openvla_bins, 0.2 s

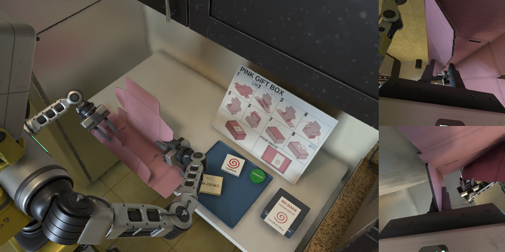R -118 67 1253, -72 -31 62, -67 53 -52, 2. L -315 38 1273, 61 72 33, 66 -69 31, 34. Base. Camera 1904, 0 -60 -80

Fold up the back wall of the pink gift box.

128 128 128 128 128 128 0 132 126 134 137 130 125 78 128 128 128
